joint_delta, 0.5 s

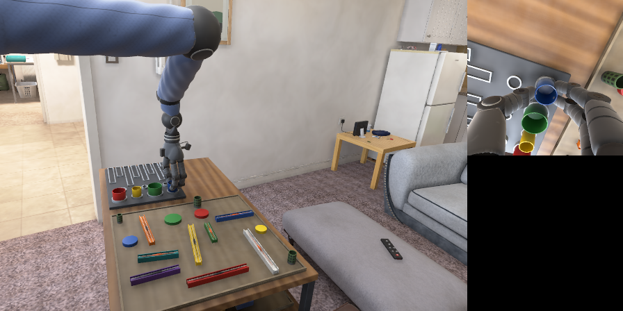R joints 93 26 -122 85 -61 6 -99, 830 -173 59, -2 0 -100, -37 -93 1, 31, tips 0 -28 176, 15 26 178, -15 26 178. Torso joints 797. Base. Camera -41 -923 616, 82 45 -35, 49 -87 5

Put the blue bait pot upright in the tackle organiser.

R497499499497502499498503t500498500i500503500m500502500 B500500500
